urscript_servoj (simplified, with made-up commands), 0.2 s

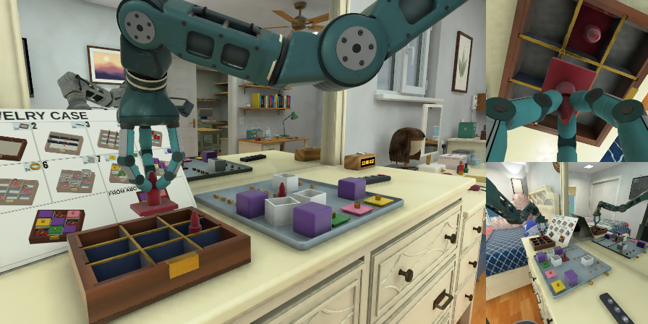R joints -58 47 60 -36 -89 -120, 437 440 138, 0 -1 -100, -99 15 0, 10, tips 0 -14 152, 10 6 152, -12 7 152. Torso joints 845. Base. Camera -12 586 238, 79 -59 -15, -60 -80 -2
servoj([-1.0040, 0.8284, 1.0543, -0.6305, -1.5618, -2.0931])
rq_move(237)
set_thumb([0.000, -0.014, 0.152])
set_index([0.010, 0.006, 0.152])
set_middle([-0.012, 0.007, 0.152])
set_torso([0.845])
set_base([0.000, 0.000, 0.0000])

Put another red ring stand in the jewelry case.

servoj([-1.0112, 0.8428, 0.9885, -0.6341, -1.5207, -2.0473])
rq_move(255)
set_thumb([0.000, -0.001, 0.145])
set_index([-0.003, -0.004, 0.142])
set_middle([0.002, -0.003, 0.143])
set_base([0.000, 0.000, -0.0001])
